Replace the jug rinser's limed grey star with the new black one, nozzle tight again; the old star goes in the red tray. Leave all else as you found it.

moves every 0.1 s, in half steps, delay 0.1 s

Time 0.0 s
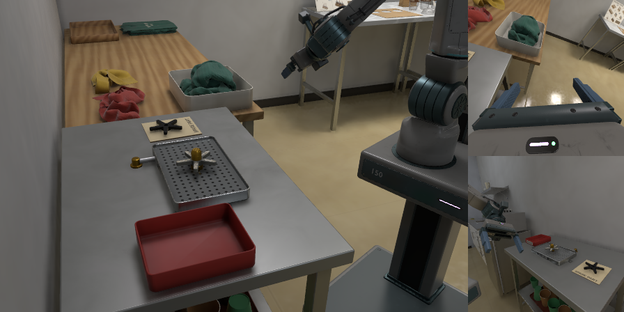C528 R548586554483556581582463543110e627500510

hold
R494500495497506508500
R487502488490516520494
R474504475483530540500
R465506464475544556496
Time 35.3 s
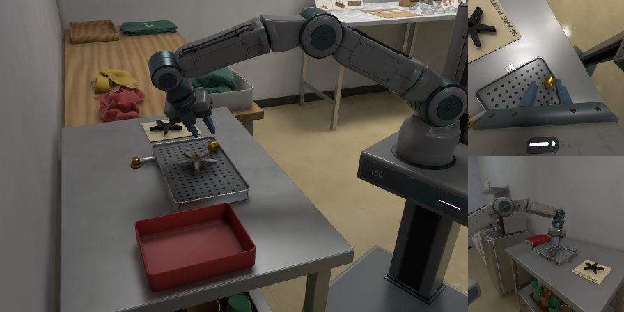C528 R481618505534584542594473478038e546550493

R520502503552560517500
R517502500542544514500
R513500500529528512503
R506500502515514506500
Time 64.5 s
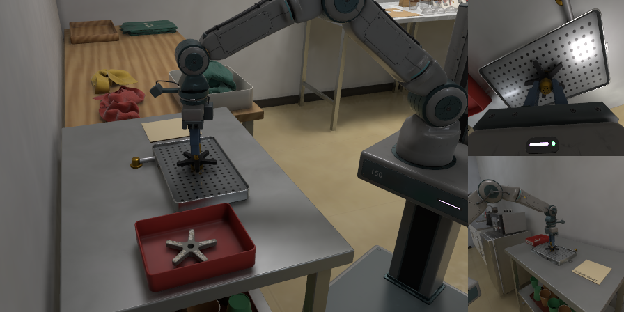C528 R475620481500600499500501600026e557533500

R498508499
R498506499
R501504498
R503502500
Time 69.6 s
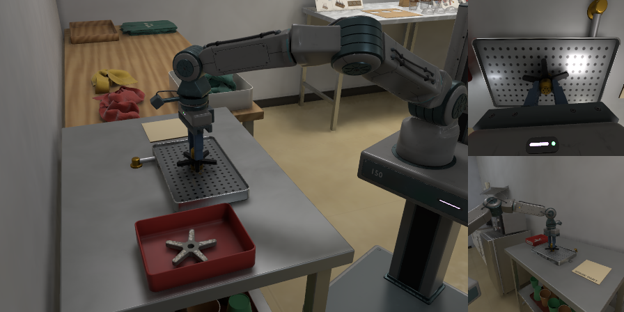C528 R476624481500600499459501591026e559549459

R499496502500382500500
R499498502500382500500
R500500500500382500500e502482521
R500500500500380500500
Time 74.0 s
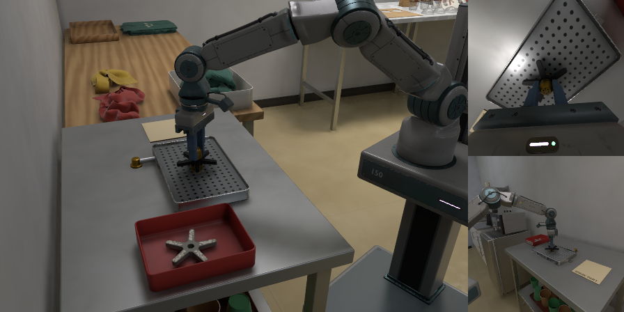C528 R476624481500600499441499419026e559540471

R496500502499620502500
R498500503500618500500
R498502503500618500500
R499502502502620501500
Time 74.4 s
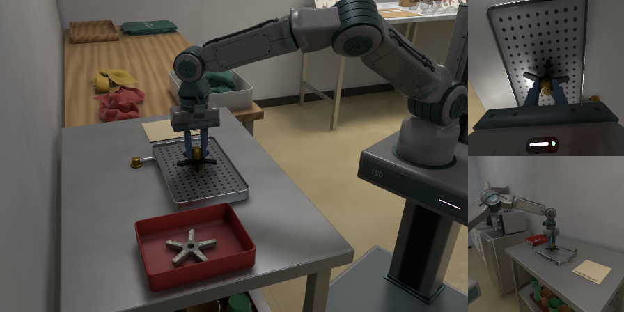C528 R476624481500600499402500479026e559542467

R500502503502620501500e502524471
R500502503499618502500
R500502503500618500500
R500502503500620500500
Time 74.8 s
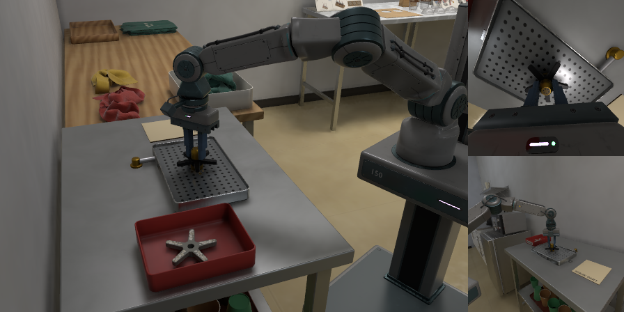C528 R476624481500600499419501559026e559547462

R502502501500620500500e500526473
R502502501500610500500
R502502501500572500500
R502502501500530500500
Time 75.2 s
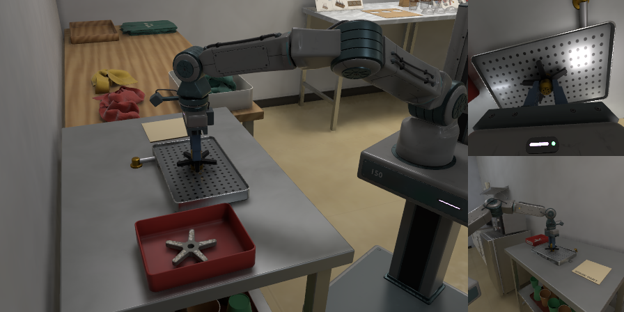C528 R475624481500600499488501599026e559551457

hold
hold
R503500500500452500511
R502500501500406500500
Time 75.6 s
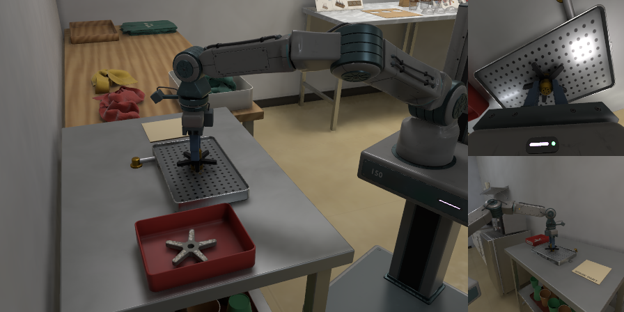C528 R475624481500600499500501600026e559551457

R502500501500382500500
R499500502502382501500e501480518
R500500500502382501500
R500498500501380498500
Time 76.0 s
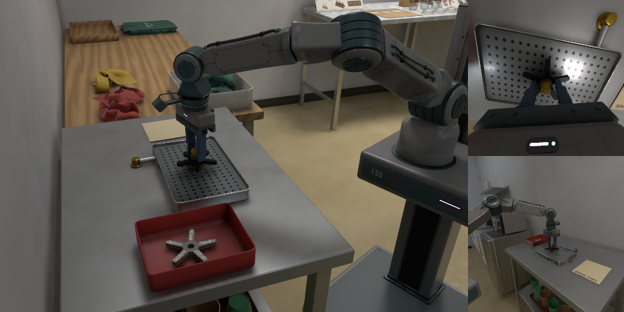C528 R476624481499600499427500569037e560547461

R500498500501380498500
R499498502500382500500
R502500501500382500500e502482521
R500500500500382500500
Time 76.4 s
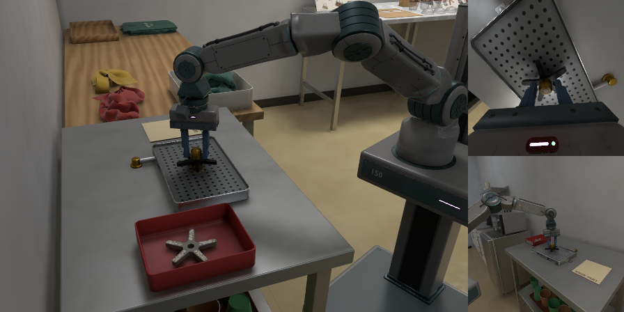C528 R476624481500600499400499492037e559542467

R500500500501382498500
R500498500500382500500
R500498503500382500500
R500500500500380500500
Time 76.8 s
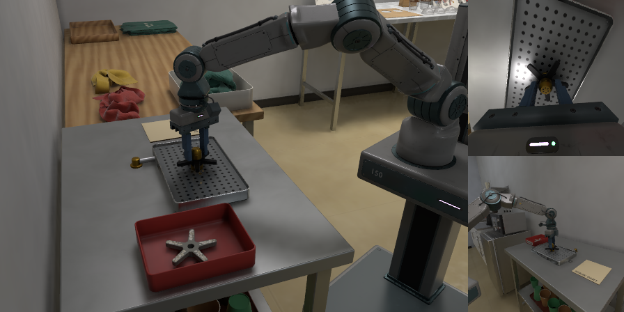C528 R476624481500600499431499428037e559540471

R498500499500380500500
R500500500500382500500e498490523
R500498500502382501500
R501500498502382501500
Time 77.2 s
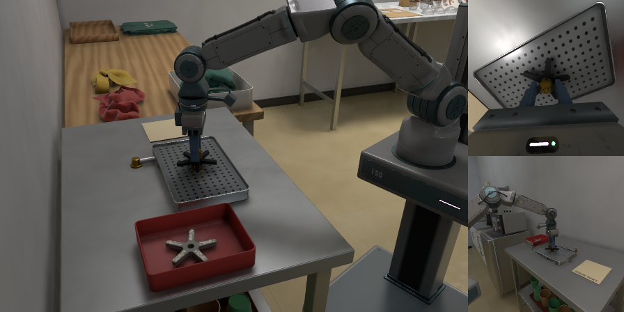C528 R475624481500600499518499402037e559537478

R500500500500382500500
R500500500501382498500
R500500500500380500500
R500500500500380500500
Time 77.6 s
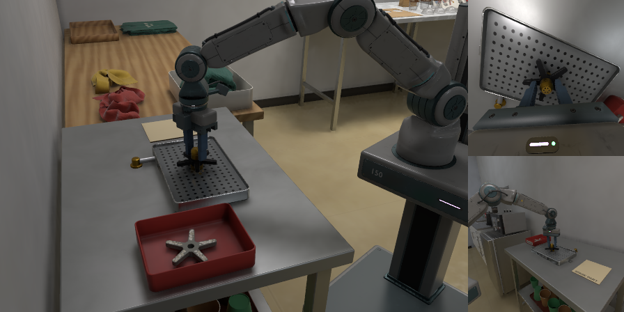C528 R475623481500600500585500448037e558535485

R500498503500382500500
R500498500500382500500
R501500498500382500500e498498523
R500500500500382500500
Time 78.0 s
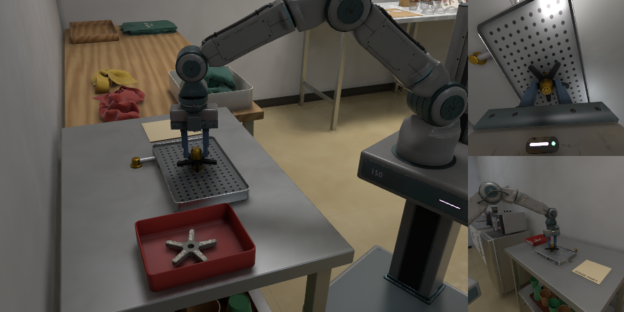C528 R475623481500600499598500518037e557534490

R500500500500382500500
R500498500500390500500
R500498500500430500500
R500500500500484500477
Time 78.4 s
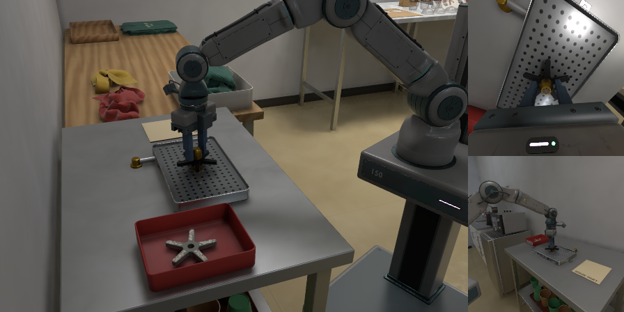C528 R475623481500600500548501588037e557534496

R500502500500546500500
R500502500500592500500
R500502500500614500500
R500502500500620500500
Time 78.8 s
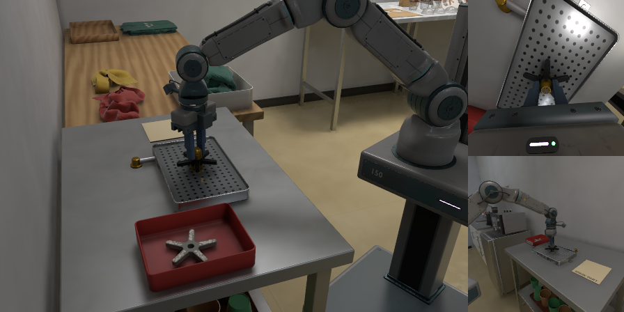C528 R475623481500600499570500572026e557534494

R500502500500620500500
R498502499500620500500
R498502499500618500500e505506464
R498502499500618500500
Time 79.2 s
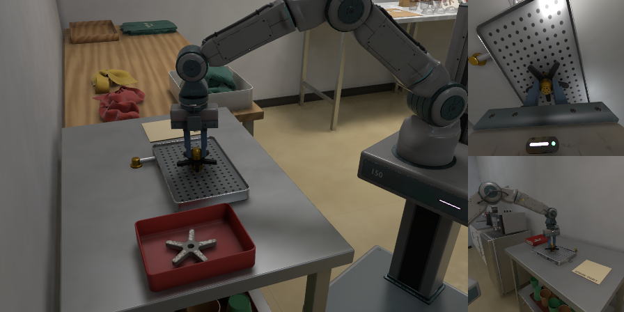C528 R476623482500600499600500496026e558534488

R498502499500618500500
R498502499500618500500
R497502500500620500500
R497502500500620500500
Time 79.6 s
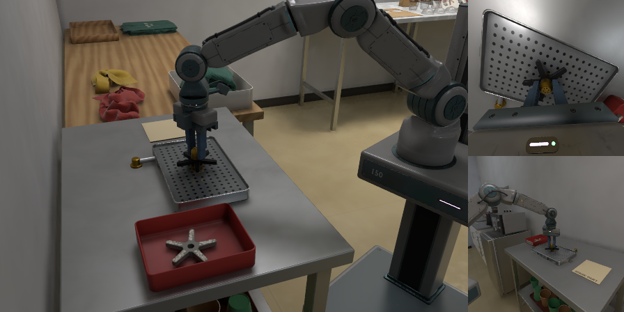C528 R476623481500600499564499423026e559536481

R497502500500618500500
R497502500500618500500
R497502500500620500500e502516464
R497502500499620502500
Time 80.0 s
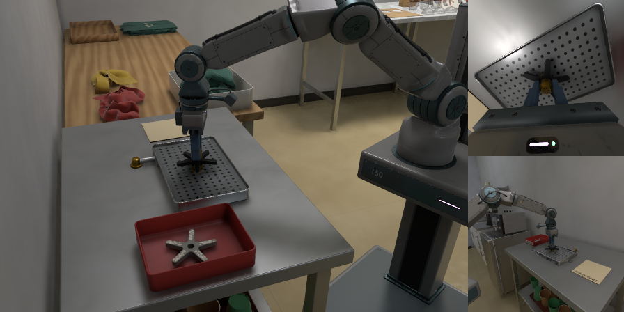C528 R476623481500600499476499403026e559538474

R497502500502618501500
R497502500500618500500
R498502503499618502500
R498502503499620502500
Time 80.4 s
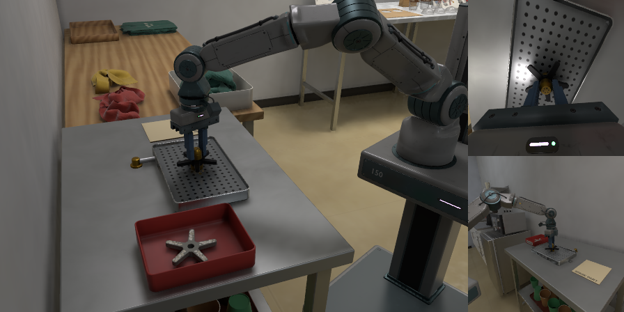C528 R476624481500600499417500444026e559541469

R499502502502620501500
R499502502502620501500e501524468
R500502503499618502500
R500502503499618502500
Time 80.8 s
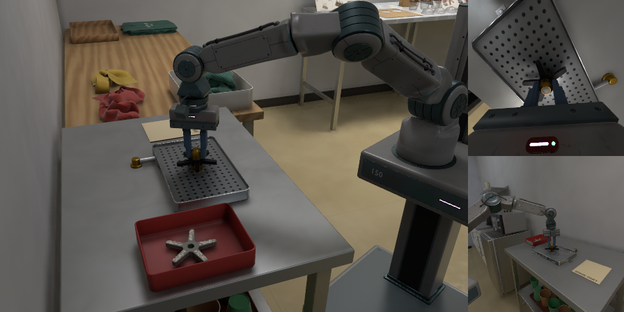C528 R476624481500600499403500524026e559545464

R500502503500618500500
R500502503500620500500e500528473
R502502501500620500500
R502502501500612500500
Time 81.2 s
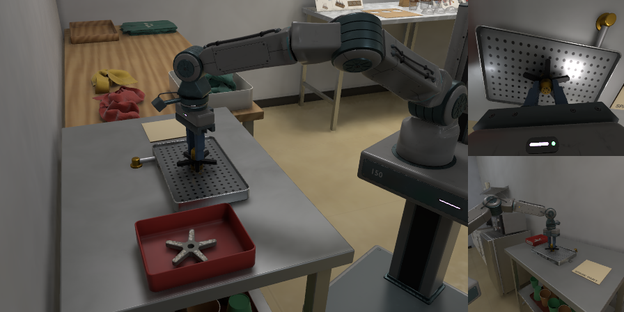C528 R476624481500600499462501593026e559551458

R502502501500572500500
R502502501500530500500
hold
hold
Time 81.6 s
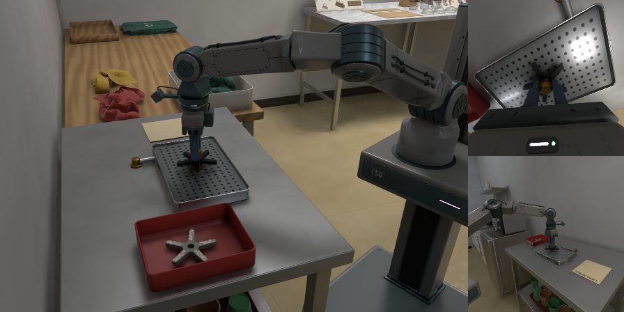C528 R476624481500600499504501600026e559552457

R502502501500452500511
R502502501500406500500
R502500501500382500500e502480517
R500500500503380500500
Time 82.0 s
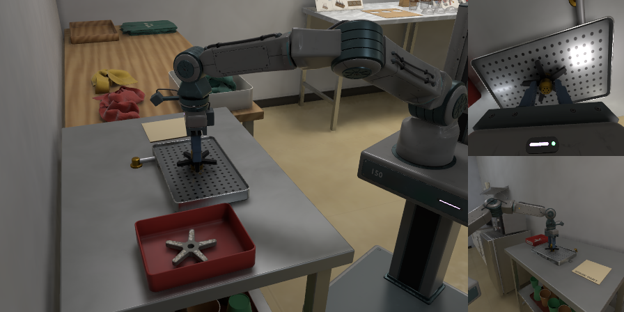C528 R476624481500600499474501597037e559550458

R500500500503380500500
R500498500500382500500
R500498500500382500500
R500500500500382500500
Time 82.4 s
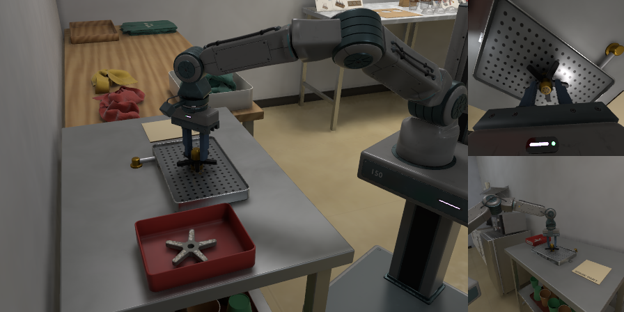C528 R476624481500600499407500536037e560545464

R500500500501382498500
R499498502501382498500e498486523
R500500500500380500500
R500500500500380500500
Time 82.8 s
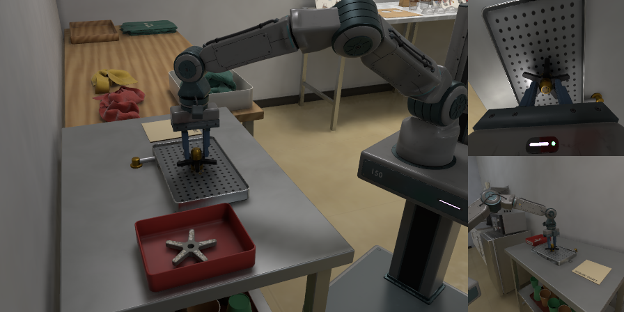C528 R476624481500600500406500465037e559542468

R500500500500382500500
R500500500500382500500
R500500500500382500500
R502500501501382498500e498490523
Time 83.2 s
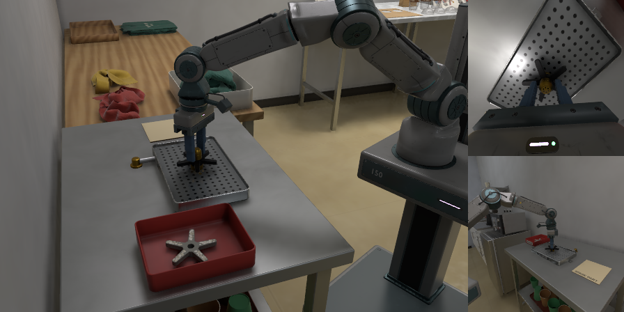C528 R475624481500600499464499407037e559538474

R500498500500382500500
R498500499500380500500
R499500502500380500500
R500500500500382500500
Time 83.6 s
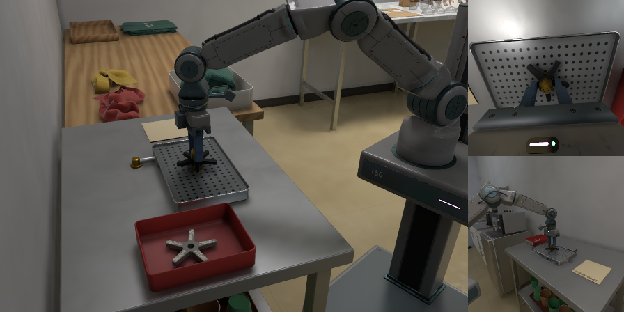C528 R475624481500600499554499416037e558536481

R501500498500382500500
R501500498500382500500
R500500500502382501500
R500500500500382500500e499496524
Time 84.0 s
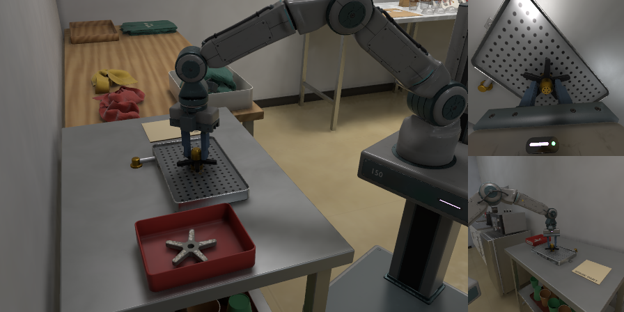C528 R475624481500600499596500474037e558535486

R500498500500382500500
R500500500500382500500
R500500500500380500500
R502500501500388500500
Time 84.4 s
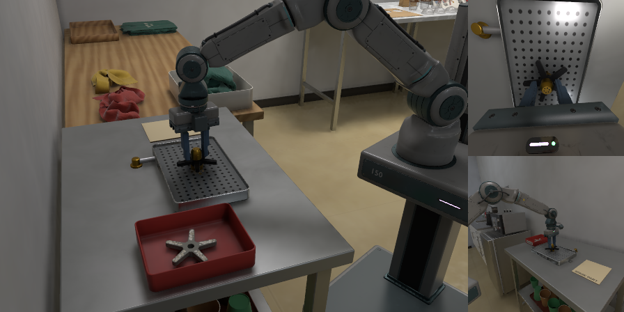C528 R475623481500600500584501554037e557534492

R500498500500432500500
R500500500500484500477
R501500498500546500500
R500502500500592500500
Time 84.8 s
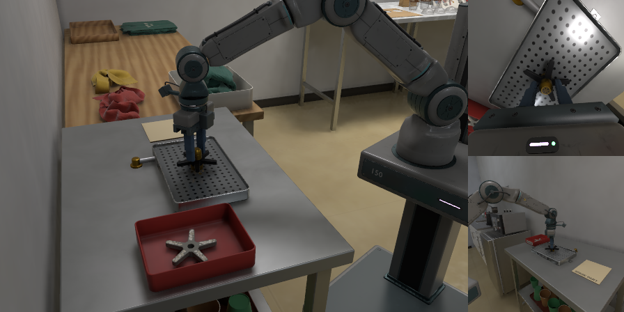C528 R475623481500600500548500587031e557534496

R500500500500616500500
R500500500500620500500e505504464
R500502500500618500500
R498502499500618500500
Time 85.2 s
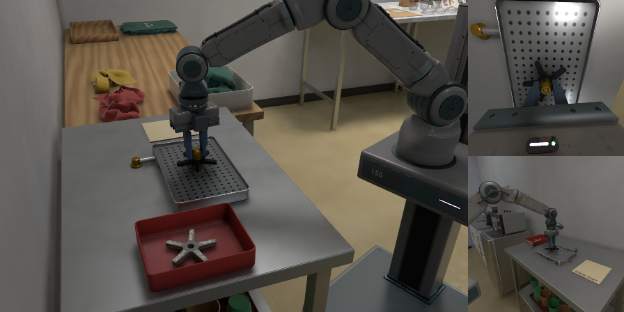C528 R476623481500600499594500534026e557534490

R498502499500618500500
R498502499500620500500
R498502499500620500500
R498502499500618500500
